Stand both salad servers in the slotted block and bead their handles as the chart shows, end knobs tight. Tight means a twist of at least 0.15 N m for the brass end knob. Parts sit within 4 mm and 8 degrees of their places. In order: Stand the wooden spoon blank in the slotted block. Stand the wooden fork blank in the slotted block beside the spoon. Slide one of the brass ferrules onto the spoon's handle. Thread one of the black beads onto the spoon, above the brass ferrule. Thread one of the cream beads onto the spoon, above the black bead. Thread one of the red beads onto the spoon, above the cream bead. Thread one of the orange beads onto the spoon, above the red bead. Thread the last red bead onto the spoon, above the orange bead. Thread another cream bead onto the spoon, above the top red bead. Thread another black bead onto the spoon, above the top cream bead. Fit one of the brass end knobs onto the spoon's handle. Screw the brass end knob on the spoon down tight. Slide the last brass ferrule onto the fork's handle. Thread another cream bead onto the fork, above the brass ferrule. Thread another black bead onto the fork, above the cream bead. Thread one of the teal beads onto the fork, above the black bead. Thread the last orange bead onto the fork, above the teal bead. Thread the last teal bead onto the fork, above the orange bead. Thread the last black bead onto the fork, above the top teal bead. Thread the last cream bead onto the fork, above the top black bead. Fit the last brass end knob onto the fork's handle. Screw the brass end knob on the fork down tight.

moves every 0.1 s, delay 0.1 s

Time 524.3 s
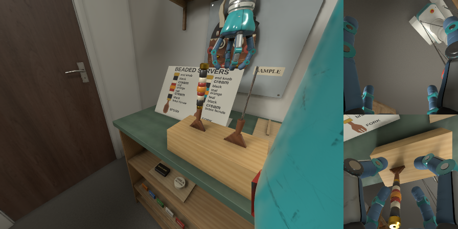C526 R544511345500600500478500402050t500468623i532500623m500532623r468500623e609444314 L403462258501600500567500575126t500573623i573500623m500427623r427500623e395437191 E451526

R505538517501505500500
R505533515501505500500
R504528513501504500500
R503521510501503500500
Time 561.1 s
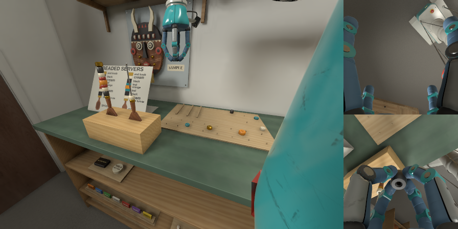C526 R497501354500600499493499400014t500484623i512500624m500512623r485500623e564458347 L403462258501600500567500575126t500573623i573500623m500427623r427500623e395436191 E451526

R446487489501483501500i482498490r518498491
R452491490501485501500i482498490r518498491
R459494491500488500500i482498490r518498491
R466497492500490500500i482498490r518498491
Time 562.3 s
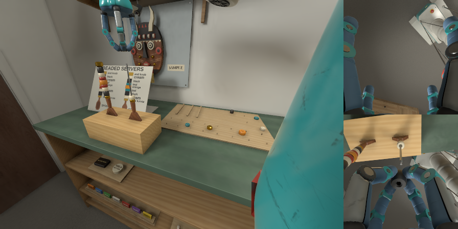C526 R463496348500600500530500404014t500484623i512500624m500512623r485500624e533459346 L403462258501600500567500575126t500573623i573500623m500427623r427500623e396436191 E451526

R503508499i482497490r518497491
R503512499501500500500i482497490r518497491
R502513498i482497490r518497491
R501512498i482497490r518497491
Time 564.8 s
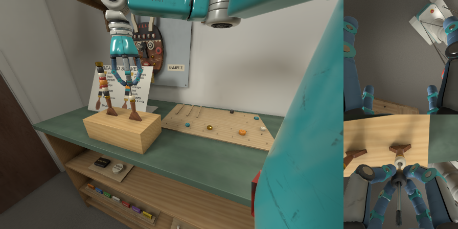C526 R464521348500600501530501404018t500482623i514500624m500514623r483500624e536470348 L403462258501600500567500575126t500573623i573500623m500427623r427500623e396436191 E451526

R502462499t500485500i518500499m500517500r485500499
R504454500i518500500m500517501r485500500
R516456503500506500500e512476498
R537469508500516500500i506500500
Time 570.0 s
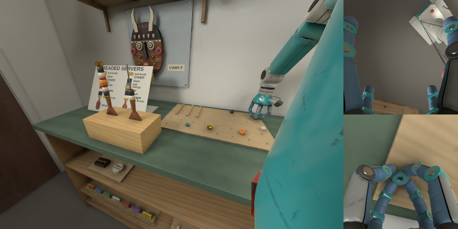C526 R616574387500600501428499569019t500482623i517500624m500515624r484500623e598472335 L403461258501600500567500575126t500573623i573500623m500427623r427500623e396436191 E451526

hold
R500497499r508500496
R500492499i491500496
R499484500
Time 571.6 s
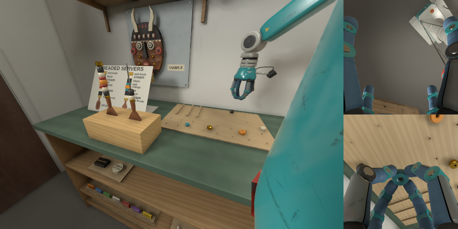C526 R573539375500600500400500495017t500484623i516500623m500514623r485500623e605450322 L403461258501600500567500575126t500573623i573500623m500427623r427500623e396436191 E451526

R444468486500469501500
R445468485500469501500
R445468485499469500500
R444468486500469500500
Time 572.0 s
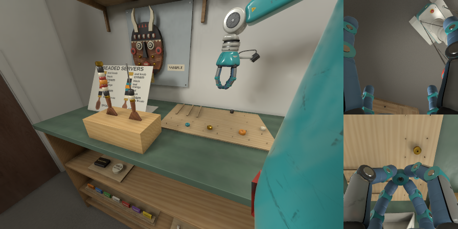C526 R551528370500600500411499455017t500484623i516500623m500514623r485500623e603451325 L403461258501600500567500575126t500573623i573500623m500427623r427500623e396436191 E451526

R444468486500469500500
R445468485500469500500
R450471486499469500500e467505523
R456474488499468501500
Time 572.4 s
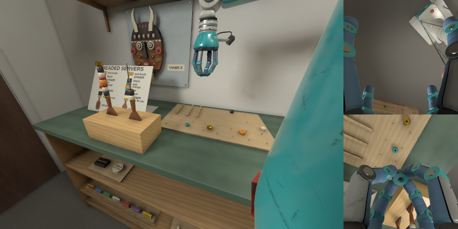C526 R527514364500600500441500419017t500484623i516500623m500514623r485500623e593456335 L403461258501600500567500575126t500573623i573500623m500427623r427500623e396436191 E451526

R465479491500466501500
R471485492500465500500
R465483490500469500500
R454481488500474500500
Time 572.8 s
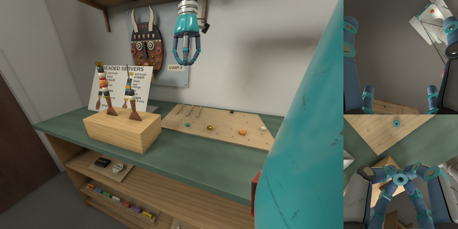C526 R508505359501600499493499400017t500484623i516500623m500514623r485500623e576457343 L403462258501600500567500575126t500573623i573500623m500427623r427500623e395436191 E451526

R445481485500478500500
R442483484500481500500i491499496m501491496
R445487485500483501500
R451491486500485501500
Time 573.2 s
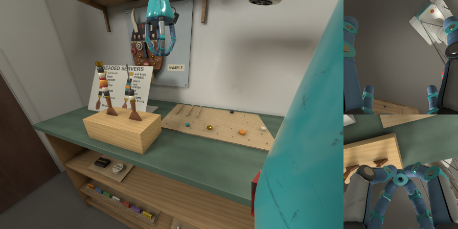C526 R485498353501600499525499403017t500484623i516500623m500514623r485500623e552458348 L403462258501600500567500575126t500573623i573500623m500427623r427500623e396436191 E451526

R458494488500487501500
R466497490500489500500
R474498492501491500500
R481498494501492501500
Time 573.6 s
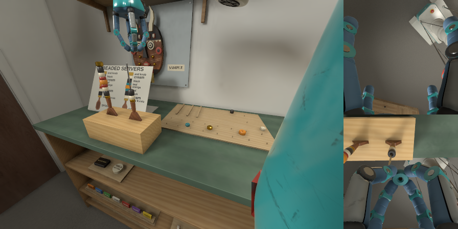C526 R469496349501600499542499409017t500484623i516500623m500514623r485500623e539459347 L403462258501600500567500575126t500573623i573500623m500427623r427500623e396436191 E451526

R490499497500495501500
R497499499
hold
hold
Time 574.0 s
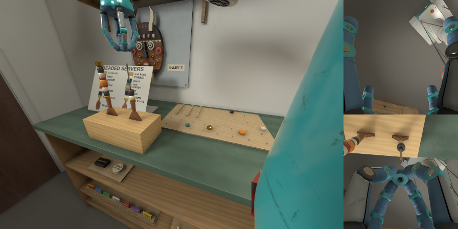C526 R463496348500600499548499412017t500484623i516500623m500514623r485500623e533459346 L403462258501600500567500575126t500573623i573500623m500427623r427500623e396436191 E451526

hold
hold
Rt500507496i491499496m501491496
R502498499i491499496m501491496
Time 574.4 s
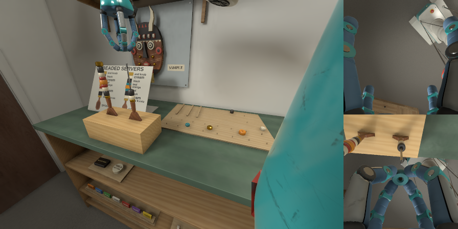C526 R463496348500600499548499412017t500484623i516500623m500514623r485500623e533459346 L403462258501600500567500575126t500573623i573500623m500427623r427500623e396436191 E451526

Rm501491497r508499497
Rt500507497m501491497r507499497
Ri491499496m501490496
Ri491499496m501490495r508499496
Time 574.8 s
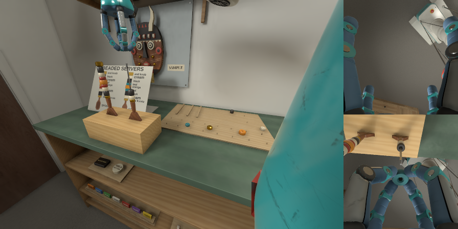C526 R463496348500600499548499412017t500484623i516500623m500515624r485500623e534459346 L403462258501600500567500575126t500573623i573500623m500427623r427500623e396436191 E451526

R501501499i491499496m501490495r508499496
R501506499501500500500i491499496m501491495r508499496
R502510499m501491496r508499497
R502512500m501491496r507499497
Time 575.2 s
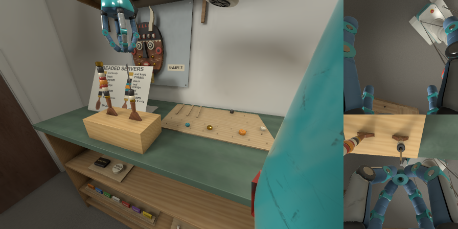C526 R463498348500600500548500412017t500484623i516500623m500514624r485500623e534460346 L403462258501600500567500575126t500573623i573500623m500427623r427500623e396436191 E451526

R501512500m501491496r507499497
R501511499i491499496m501491496r508499496
R501511499i491499496m501490496r508499496
R501512499i491499496m501490496r508499496
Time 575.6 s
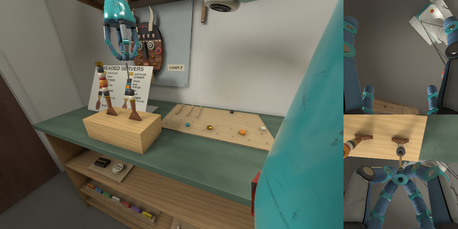C526 R463503348500600500548500412017t500484623i516500623m500515624r485500623e535462347 L403462258501600500567500575126t500573623i573500623m500427623r427500623e396436191 E451526

R500515499m501490496r508499497
R500521499m501490496r508499497
R501525500m502490496r508499497e503509502
R501526500i491499496m502490495r508499496
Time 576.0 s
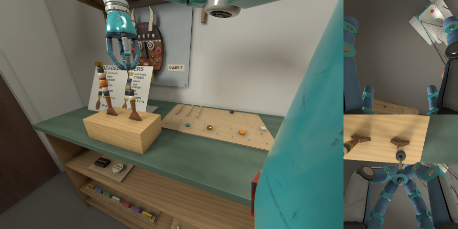C526 R463511348500600500548500412017t500484623i516500623m500514624r485500623e535465347 L403462258501600500567500575126t500573623i573500623m500427623r427500623e396436191 E451526

R501524500i491499496m502490495r508499496
R501521499i491499496m502490495r508499496
R501513499m502491495r508499496
Ri491499497m502491496
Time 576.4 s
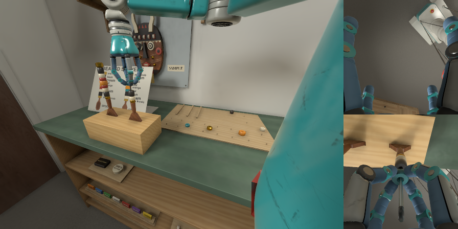C526 R464523348500600500548500412017t500484623i516500623m500514624r485500623e536471348 L403462258501600500567500575126t500573623i573500623m500427623r427500623e395437191 E451526

Ri491499497m502490496
Ri491499496m502490496r507499497
Ri491499496m502490496r507499497
Rt500503499i495500498m501495498r504500499
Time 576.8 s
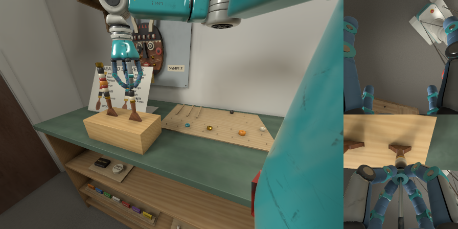C526 R464524348500600500548500412017t500484623i516500624m500514624r485500623e536471348 L403462258501600500567500575126t500573623i573500623m500427623r427500623e395437191 E451526

Rt500501500i500500501m500500499r501500500
R500494500t500499500i502500500m500502500r499500500
R500487500t500497500i503500500m500503500r497500500
R501478499t500496499i504500499m500504499r496500499
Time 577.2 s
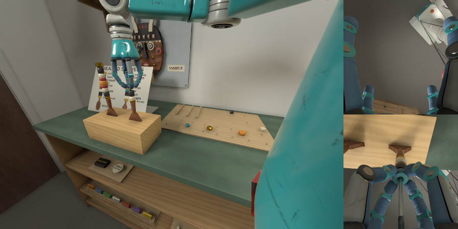C526 R463522348500600500548500412020t500483623i517500624m500516624r484500624e536470348 L403462258501600500567500575126t500573623i573500623m500427623r427500623e395437191 E451526

R501471499t500492499i508500499m500510499r492500499
R502463499t500485500i515500499m500517499r485500500
R502456499t500485501i516500500m500517500r483500501
R512458499500502500500r487500500
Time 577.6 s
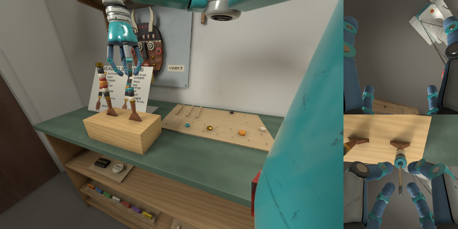C526 R464512348500600500548500412036t500475623i524500623m500524623r477500623e536466347 L403462258501600500567500575126t500573623i573500623m500427623r427500623e395437191 E451526

R529467500500505500500t500495500i507500500r493500500
R544480501500507500500
R551494502500507500500
R550506502500508500500
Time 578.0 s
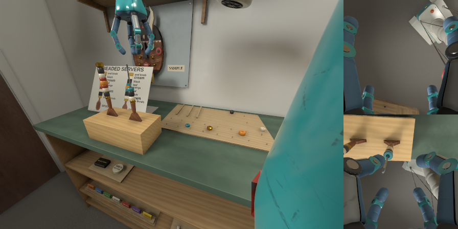C526 R477498348500600500541500409058t500464623i536500623m500536623r465500623e551459348 L403462258501600500567500575126t500573623i573500623m500427623r427500623e395437191 E451526

R546515501500509499500
R543521501500510499500
R541525501500511500500
R541528502500511500500
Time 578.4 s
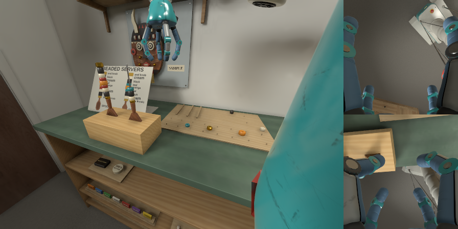C526 R497505349500600501528501404059t500464623i536500623m500536623r464500623e571460345 L403462258501600500567500575126t500573623i573500623m500427623r427500623e395437191 E451526

R543530502499511500500
R543530501499510500500
R543530501500510500500
R543530501500510500500
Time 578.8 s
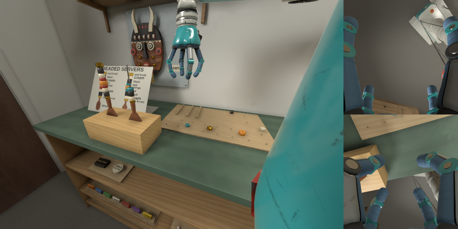C526 R513517350500600500514500401059t500464623i536500623m500536623r464500623e584459340 L403462258501600500567500575126t500573623i573500623m500427623r427500623e395437191 E451526

R543531502500510500500
R543531502500510500500
R543530501500510500500
R543530501500510500500
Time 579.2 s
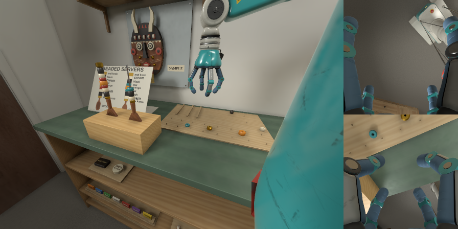C526 R534533351500600500497500400059t500464623i536500623m500536623r464500623e600454329 L403462258501600500567500575126t500573623i573500623m500427623r427500623e395437191 E451526

R543530501500510500500e516493482
R543531502500510500500
R543530502500510500500
R543530501500510500500
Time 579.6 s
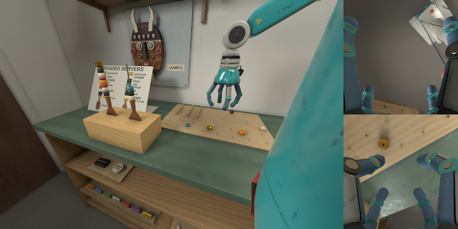C526 R550544351500600500484500401059t500464623i536500623m500536623r464500623e604451324 L402462258501600500567500575126t500573623i573500623m500427623r427500623e395436191 E451526

R540529501501509500500
R536525501501508500500
R531521501500507500500
R526517501500506500500
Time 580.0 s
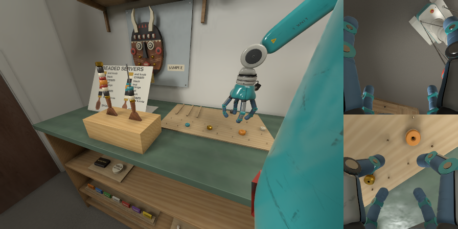C526 R567557352500600500471500404059t500464623i536500623m500536623r464500623e606450321 L403462258501600500567500575126t500573623i573500623m500427623r427500623e395436191 E451526

R520513501500505500500
R513508500
R505503500500501500500
hold
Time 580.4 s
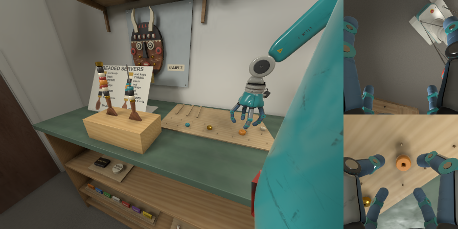C526 R576563352500600500464500407059t500464623i536500623m500536623r464500623e606451322 L403462258501600500567500575126t500573623i573500623m500427623r427500623e395436191 E451526

hold
hold
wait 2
R499499500
hold
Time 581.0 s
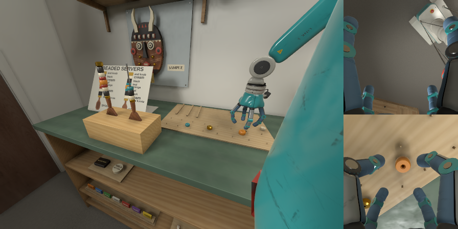C526 R576563353500600500464500407059t500464623i536500623m500536623r464500623e606451322 L403462258501600500567500575126t500573623i573500623m500427623r427500623e395436191 E451526

hold
hold
R501505498t500505500i495500500m500495500r505500500
R501512497
R501516497t500505500i495500500m500495500r505500500
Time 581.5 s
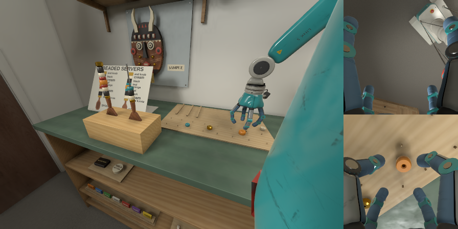C526 R576565352500600500464500407055t500466623i535500623m500534623r466500623e605452324 L403462258501600500567500575126t500573623i573500623m500427623r427500623e395436191 E451526

R500516497t500505500i495500500m500494500r505500500
R500515498t500505500i495500500m500494500r505500500
R501513499t500505500i495500500m500494500r505500500
R501509500t500505500i495500500m500494500r505500500
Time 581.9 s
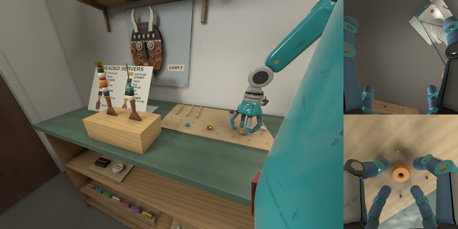C526 R576572351500600500464500407044t500472623i530500623m500529623r471500623e604456326 L403462258501600500567500575126t500573623i573500623m500427623r427500623e395436191 E451526

R500505500t500505500i495500500m500494500r505500500
Rt500505500i495500500m500494500r505500500
Rt500505500i495500500m500494500r505500500
Rt500505500i495500500m500494500r505500500
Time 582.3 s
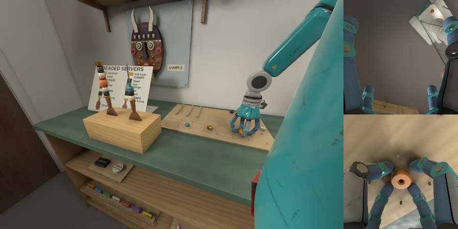C526 R576574351500600500464500407030t500478623i523500623m500522623r477500623e603458328 L403462258501600500567500575126t500573623i573500623m500427623r427500623e395436191 E451526

Rt500505500i495500500m500494500r505500500
Rt500505500i495500500m500494500r505500500
Rt500501500i494500500m500499500r505500500
R501499500t500500499i499500499r505500500
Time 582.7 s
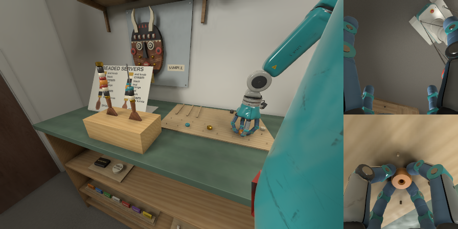C526 R576574351500600500464500407022t500482624i519500624m500518624r482500623e603458328 L403462258501600500567500575126t500573623i573500623m500427623r427500623e396436191 E451526

R501493500t500504499i496500498m500495498r503500499
R500485500t500509496i490500495m500488494r509500495
R497476499t500512494i483500492m500482491r515500491
R493471499t500513494i482500491m500481490r517500491
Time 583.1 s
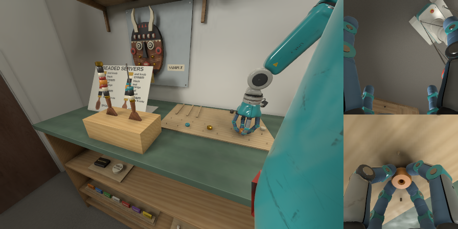C526 R576572351500600500464500407021t500483624i519500623m500518624r484500624e604456326 L403462258501600500567500575126t500573623i573500623m500427623r427500623e395436191 E451526

R485469499500498500500r516500492
R477469499500495500500
R468468498500494500500m500482491
R461468498500494500500
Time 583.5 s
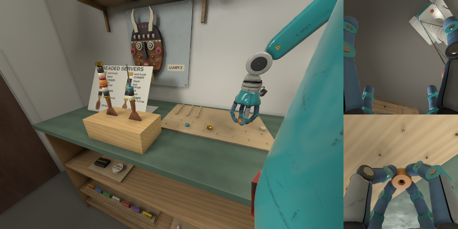C526 R569559351500600500467500406020t500484623i518500623m500517623r484500623e606450322 L403462258501600500567500575126t500573623i573500623m500427623r427500623e395436191 E451526

R458467498500493500500
R458467498500493500500
R458468498500493500500
R458468498500493500500
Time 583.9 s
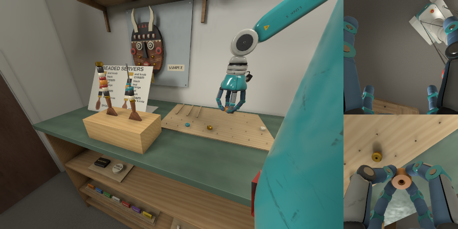C526 R552545350500600501476501403019t500484623i518500623m500517623r484500623e604450323 L403462258501600500567500575126t500573623i573500623m500427623r427500623e395436191 E451526

R457467498500493500500
R458467498500493500500
R458467498500493500500
R458468498500494500500
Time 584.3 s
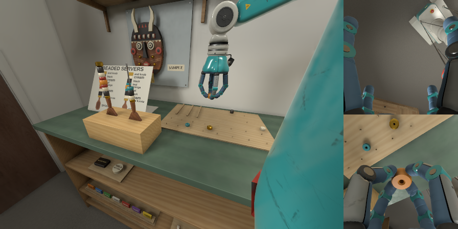C526 R533532350500600501487501401019t500484623i518500623m500517623r484500623e599454330 L403462258501600500567500575126t500573623i573500623m500427623r427500623e395436191 E451526

R458468498500494500500e469508522
R458467498500493500500
R458467498500493500500
R458468498500493500500
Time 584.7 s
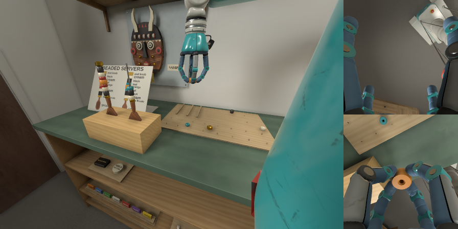C526 R515518349501600501497501400019t500484623i518500623m500517623r484500623e586458339 L403461258501600500567500575126t500573623i573500623m500427623r427500623e396436191 E451526

R459470498500490500500
R459472498500488500500
R456474497500490500500
R453477497500493500500
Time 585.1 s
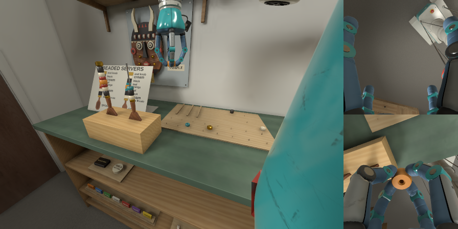C526 R496505348501600500511500401019t500484623i518500623m500517623r484500623e568459346 L403461258501600500567500575126t500573623i573500623m500427623r427500623e396436191 E451526

R453483497500496501500
R455487498500497501500
R461491498501497500500
R466494498501497500500
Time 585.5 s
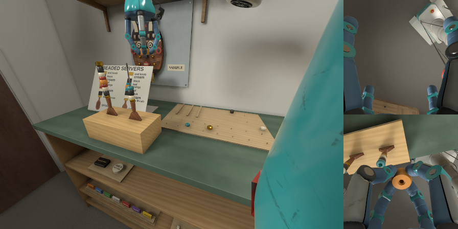C526 R474497348501600500519500402019t500484623i518500623m500517623r484500623e542459347 L403461258501600500567500575126t500573623i573500623m500427623r427500623e396436191 E451526

R474496498
R481497498500498501500
R490498499
hold
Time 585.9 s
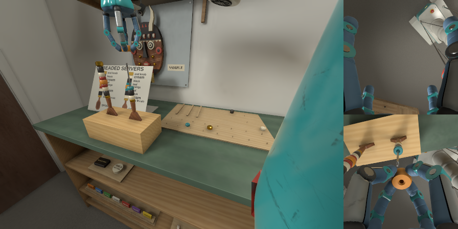C526 R463496347501600500523500403019t500484623i518500623m500517623r484500623e533459346 L403461258501600500567500575126t500573623i573500623m500427623r427500623e396436191 E451526

hold
hold
hold
R501499499
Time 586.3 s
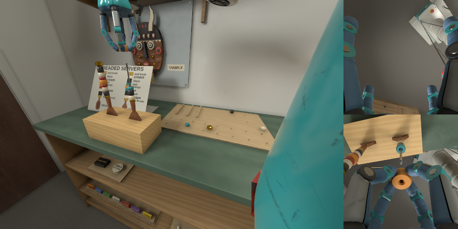C526 R463496347500600500523500403019t500484623i518500623m500517623r484500623e533459346 L403461258501600500567500575126t500573623i573500623m500427623r427500623e396436191 E451526

R502499499
hold
hold
hold
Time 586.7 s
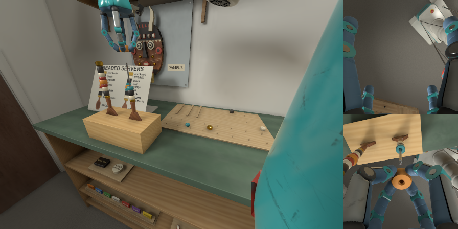C526 R463496347500600500523500403019t500484623i518500623m500517623r484500623e534459346 L403461258501600500567500575126t500573623i573500623m500427623r427500623e396436191 E451526

R500503500
R500507500
R501511500
R501512500
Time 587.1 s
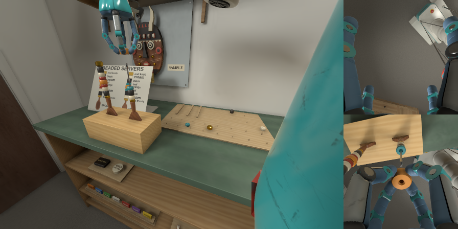C526 R463499347500600500523500403019t500484623i518500623m500517623r484500623e534460346 L403461258501600500567500575126t500573623i573500623m500427623r427500623e396436191 E451526

R501512500
R501510499t500512494i483501492m501482492
R501510499i483501492m501482492
R501512500i483501492m501482492
